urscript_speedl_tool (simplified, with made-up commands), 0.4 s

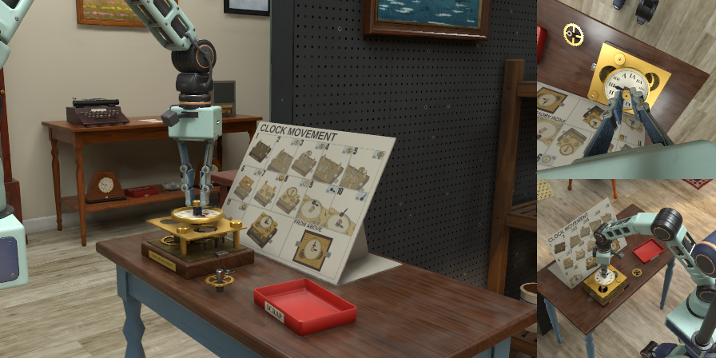R -145 259 1146, 0 100 1, -97 0 23, 17. Base. Camera 395, 0 19 98, 100 -1 0

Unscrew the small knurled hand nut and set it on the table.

speedl(in_tool([0.000, 0.000, 0.000, -0.01, 0.00, -0.52]), a=5)
rq_move(233)
set_base([0.000, 0.000, 0.000])
